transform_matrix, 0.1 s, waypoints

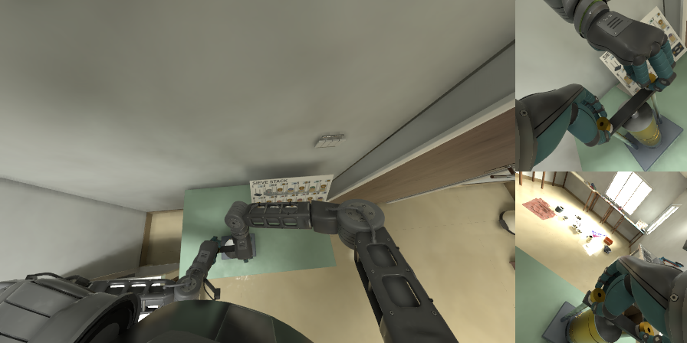R 169 47 1064, -4 1 -100, -93 -36 3, 24, tips 15 27 124, 24 66 125, 6 64 124, -10 40 65. L 126 169 1064, 0 0 -100, -100 -10 0, 24, tips 15 -27 124, 24 -66 125, 6 -67 125, -10 -40 66. Base. Head 14 69. Camera 214 14 1847, 35 9 -93, 25 -97 0
right matrix: 0.360 -0.932 -0.036 0.169 -0.933 -0.361 0.012 0.047 -0.024 0.030 -0.999 1.064; gripper: 0.024; thumb: 0.015 0.027 0.124; index: 0.024 0.066 0.125; middle: 0.006 0.064 0.124; ring: -0.010 0.040 0.065
left matrix: 0.098 -0.995 0.004 0.126 -0.995 -0.098 -0.001 0.169 0.002 -0.004 -1.000 1.064; gripper: 0.024; thumb: 0.015 -0.027 0.124; index: 0.024 -0.066 0.125; middle: 0.006 -0.067 0.125; ring: -0.010 -0.040 0.066
base: 0.000 0.000 0.000
head: 0.248 1.200

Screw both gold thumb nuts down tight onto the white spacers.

right matrix: 0.088 -0.996 -0.030 0.169 -0.996 -0.089 0.012 0.045 -0.014 0.029 -0.999 1.064; gripper: 0.009; thumb: 0.016 0.042 0.120; index: 0.023 0.059 0.123; middle: 0.006 0.060 0.122; ring: -0.010 0.040 0.060
left matrix: -0.186 -0.982 0.003 0.126 -0.982 0.186 -0.003 0.167 0.002 -0.003 -1.000 1.064; gripper: 0.008; thumb: 0.016 -0.038 0.122; index: 0.023 -0.060 0.124; middle: 0.006 -0.061 0.124; ring: -0.010 -0.040 0.062
base: 0.000 0.001 0.000
head: 0.245 1.200
